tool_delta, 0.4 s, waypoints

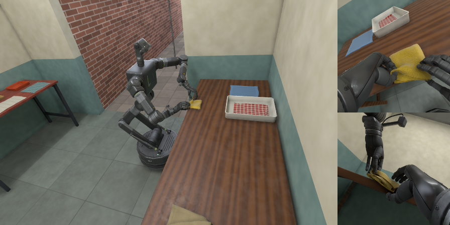R 51 982 1440, 94 31 15, 33 -94 -10, 47, tips 15 16 124, 21 78 125, 4 78 125, -12 79 121, -28 81 109. L 105 954 1512, -4 97 -24, -95 4 31, 2, tips 16 -44 120, 20 -61 124, 4 -62 124, -13 -61 122, -27 -63 109. Base. Camera 986, -8 58 81, 99 13 0

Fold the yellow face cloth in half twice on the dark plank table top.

R500500500500500500499t500499500i500500500m500500500r500501500l500500500 L500500499508500502498t503480491i500516495m500508498r500503500l500503500 B500500500
